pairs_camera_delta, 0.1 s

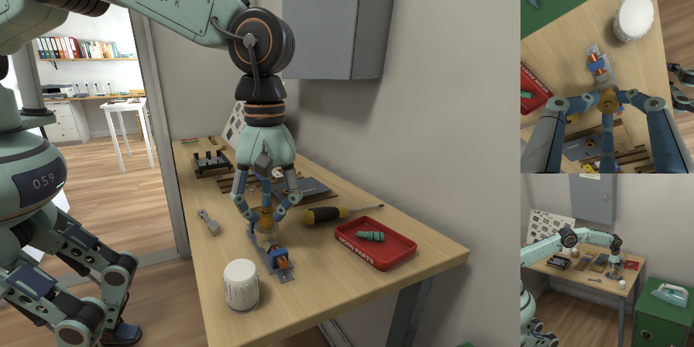R 11 64 412, 3 93 38, -85 -18 50, 27, tips 0 -20 146, 19 12 146, -19 11 146. Camera 296, -3 -92 -38

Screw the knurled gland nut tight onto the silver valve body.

position x=+0 y=-16 z=-7 rotation rx=+0.0 ry=+0.0 rz=-0.1 grip=-15 thumb thumb_x=+0 thumb_y=+13 thumb_z=-6 index index_x=-20 index_y=-11 index_z=-11 middle middle_x=+19 middle_y=-8 middle_z=-10
